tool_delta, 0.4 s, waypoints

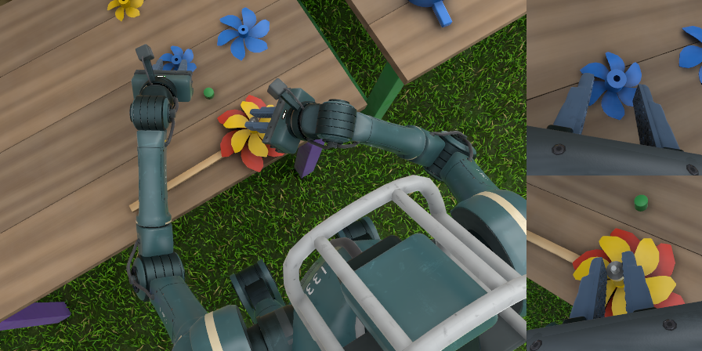R -15 1014 334, -66 71 25, 36 0 93, 17. L -191 1072 471, 4 68 73, 100 -2 -3, 40. Base. Camera 1119, 0 98 22, 100 0 0

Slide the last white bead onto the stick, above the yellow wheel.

R485500514500500500483 B500500500
